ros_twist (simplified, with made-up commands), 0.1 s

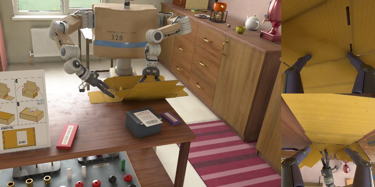R 502 -139 839, -11 77 -63, -99 -15 -2, 94, tips 0 -56 146, 0 55 146. L 500 76 818, 29 -7 -95, 18 98 -1, 98, tips 0 60 146, 0 -55 146. Base. Camera 1841 -255 1497, -88 19 -44, 18 98 6

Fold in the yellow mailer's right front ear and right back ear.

right_twist: {linear: {x: -0.106, y: -0.095, z: 0.032}, angular: {x: -0.53, y: -0.46, z: -0.17}}
right_gripper: {position: 0.094}
right_thumb: {thumb_x: 0.000, thumb_y: 0.000, thumb_z: 0.000}
right_index: {index_x: 0.000, index_y: 0.000, index_z: 0.000}
left_twist: {linear: {x: -0.003, y: -0.007, z: 0.003}, angular: {x: 0.00, y: 0.00, z: 0.00}}
left_gripper: {position: 0.098}
left_thumb: {thumb_x: 0.000, thumb_y: 0.000, thumb_z: 0.000}
left_index: {index_x: 0.000, index_y: 0.000, index_z: 0.000}
cmd_vel: {linear: {x: 0.000, y: 0.000}, angular: {z: 0.00}}
